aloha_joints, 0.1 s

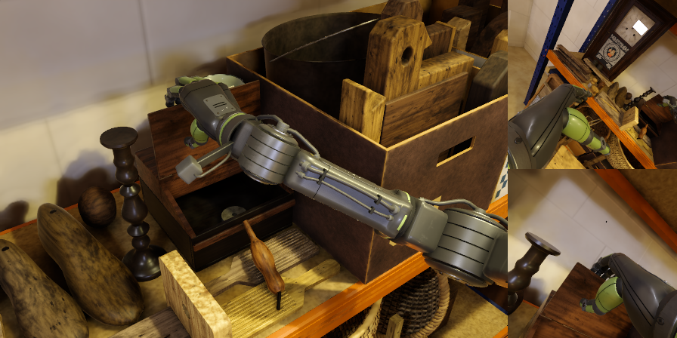R joints 54 44 -21 72 -16 -53 55, 677 -577 244, 56 -53 -63, 45 -45 78, 53, tips 15 12 124, 21 81 126, 4 81 125, -12 80 122, -27 82 109. L joints 28 28 -7 122 62 -70 73, 484 93 210, 6 -95 -31, -99 -10 10, 96, tips 15 12 123, 21 -106 124, 4 -106 125, -13 -107 122, -28 -104 102. Torso joints 371. Camera 425 80 630, 16 -80 -57, -98 -19 -2
[0.483, 0.482, -0.116, 2.136, 1.083, -1.216, 1.270, 1.00, 0.015, 0.012, 0.123, 0.021, -0.106, 0.124, 0.004, -0.106, 0.125, -0.013, -0.107, 0.122, -0.028, -0.104, 0.102, 0.937, 0.761, -0.364, 1.263, -0.284, -0.926, 0.955, 0.55, 0.015, 0.012, 0.124, 0.021, 0.081, 0.126, 0.004, 0.081, 0.125, -0.012, 0.080, 0.122, -0.027, 0.082, 0.109, 0.371]

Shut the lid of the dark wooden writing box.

[0.483, 0.482, -0.116, 2.136, 1.082, -1.216, 1.271, 1.00, 0.015, 0.012, 0.123, 0.021, -0.106, 0.124, 0.004, -0.106, 0.125, -0.013, -0.107, 0.122, -0.028, -0.104, 0.102, 0.894, 0.780, -0.349, 1.345, -0.272, -0.975, 0.953, 0.51, 0.015, 0.014, 0.124, 0.021, 0.080, 0.126, 0.004, 0.080, 0.125, -0.012, 0.080, 0.122, -0.027, 0.082, 0.109, 0.371]
